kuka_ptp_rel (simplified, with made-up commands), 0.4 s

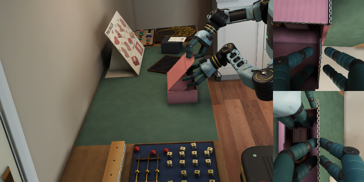R joints 75 23 -69 118 44 -82 76, 492 57 987, 64 39 -66, 71 2 70, 0, tips 19 -6 130, 19 6 130, -19 6 131, -19 -6 130. L joints 66 55 -80 136 15 -83 -6, 513 156 915, 86 1 -51, -3 100 -3, 17, tips 18 18 131, 19 -16 131, -19 -16 131, -19 16 131. Torso joints 603. Base. Camera 536 1602 1640, 13 -88 -46, -99 -9 -11

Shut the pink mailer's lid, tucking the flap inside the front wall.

L: PTP_REL {A1 1.05, A2 -0.12, A3 1.19, A4 0.79, A5 3.80, A6 -1.63, A7 -1.03}
L: GRIP(18.8)
L: SET_thumb({thumb_x 0.0, thumb_y -1.7, thumb_z 0.0})
